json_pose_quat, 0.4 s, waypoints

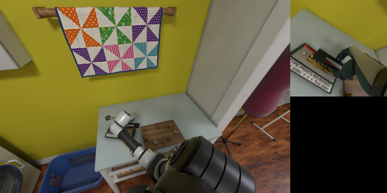R 482 -377 88, 0 0 -100, 60 -80 0, 36, tips 15 19 124, 24 71 126, 7 71 125, -10 43 55, -22 42 51. Base. Head -50 39. Camera 47 -70 770, 51 -59 -63, -76 -65 0
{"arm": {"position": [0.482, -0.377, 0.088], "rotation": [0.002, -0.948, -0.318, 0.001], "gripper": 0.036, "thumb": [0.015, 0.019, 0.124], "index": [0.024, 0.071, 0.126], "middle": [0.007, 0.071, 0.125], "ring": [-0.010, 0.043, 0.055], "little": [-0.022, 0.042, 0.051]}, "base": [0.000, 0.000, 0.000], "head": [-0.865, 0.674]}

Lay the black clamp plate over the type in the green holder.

{"arm": {"position": [0.517, -0.335, 0.079], "rotation": [0.001, -0.962, -0.274, 0.001], "gripper": 0.022, "thumb": [0.017, 0.046, 0.117], "index": [0.022, 0.058, 0.122], "middle": [0.006, 0.059, 0.121], "ring": [-0.010, 0.043, 0.056]}}
